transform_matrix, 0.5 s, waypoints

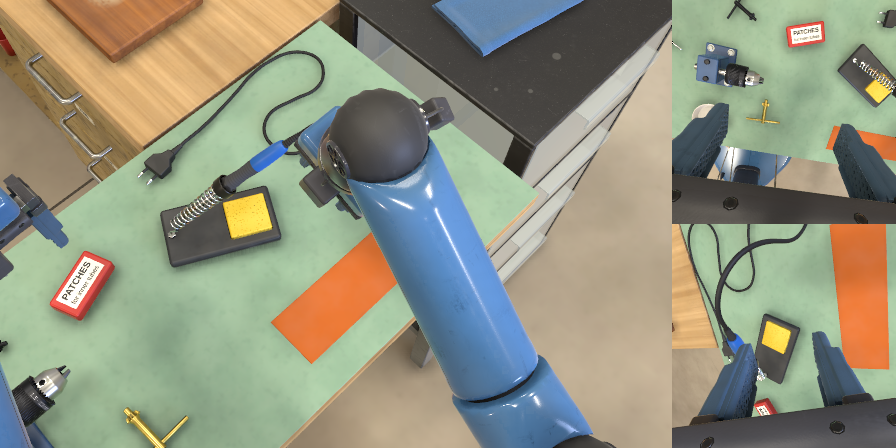R 556 -344 207, 39 -16 -91, -92 3 -39, 50. L 647 -40 311, 11 -5 -99, 2 -100 5, 94. Camera 282 -67 867, 31 -33 -89, -72 -70 0
right matrix: -0.090 -0.918 0.385 0.556 -0.987 0.030 -0.158 -0.344 0.133 -0.394 -0.909 0.207; gripper: 0.050
left matrix: 0.994 0.019 0.105 0.647 0.024 -0.999 -0.047 -0.040 0.104 0.049 -0.993 0.311; gripper: 0.094

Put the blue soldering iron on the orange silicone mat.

right matrix: -0.184 -0.879 0.441 0.626 -0.974 0.104 -0.199 -0.311 0.129 -0.466 -0.875 0.206
left matrix: 0.994 0.019 0.105 0.647 0.024 -0.999 -0.047 -0.040 0.104 0.050 -0.993 0.310
